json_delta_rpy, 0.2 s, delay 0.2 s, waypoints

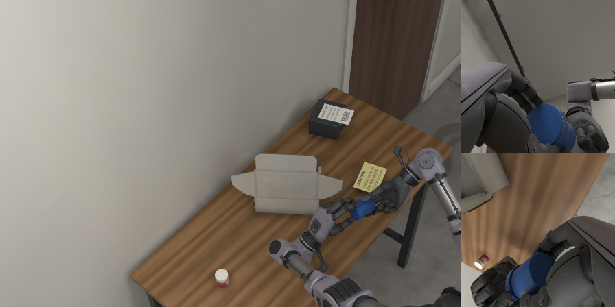R 540 -23 205, 1 100 0, 8 0 -100, 45, tips 15 18 124, 23 78 126, 5 79 126, -12 43 56, -28 40 51. L 540 19 204, -1 -100 0, -9 0 -100, 47, tips 15 -13 124, 23 -76 125, 5 -74 125, -12 -43 56, -28 -40 51. Base. Camera -271 745 1702, 60 -27 -75, -48 -87 -8

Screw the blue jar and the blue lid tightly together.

{"right": {"position": {"x": 0.4, "y": 0.4, "z": 0.5}, "rotation": {"roll": -0.2, "pitch": -21.3, "yaw": 0.2}, "grip": 0.60, "thumb": {"thumb_x": 0.1, "thumb_y": -7.1, "thumb_z": 0.0}, "index": {"index_x": 1.1, "index_y": 6.8, "index_z": -0.9}, "middle": {"middle_x": 0.0, "middle_y": 6.7, "middle_z": -0.8}, "ring": {"ring_x": 0.0, "ring_y": -1.0, "ring_z": 5.0}, "little": {"little_x": 0.0, "little_y": -1.0, "little_z": 4.0}}, "left": {"position": {"x": -0.2, "y": 0.2, "z": -1.1}, "rotation": {"roll": 0.4, "pitch": 22.0, "yaw": -0.2}, "grip": 0.35, "thumb": {"thumb_x": 3.5, "thumb_y": -31.0, "thumb_z": -7.0}, "index": {"index_x": -1.0, "index_y": 17.4, "index_z": -2.8}, "middle": {"middle_x": 0.0, "middle_y": 13.6, "middle_z": -3.4}, "ring": {"ring_x": 0.1, "ring_y": 0.4, "ring_z": 0.0}, "little": {"little_x": 0.4, "little_y": 0.8, "little_z": -0.1}}, "base": {"forward": 0.3, "left": -0.4, "turn_left": 0.0}}
